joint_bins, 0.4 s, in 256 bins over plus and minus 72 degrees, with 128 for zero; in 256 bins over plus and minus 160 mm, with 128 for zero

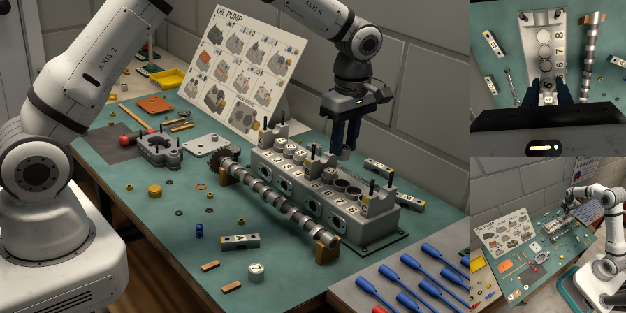R joints 13 35 88 0 57 -104, 634 -131 166, -1 1 -100, -100 -2 1, 29. Torso joints 482. Base. Camera -135 -857 709, 50 72 -48, 83 -56 1

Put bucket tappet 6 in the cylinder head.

128 132 129 128 123 129 45 128 128 128 128
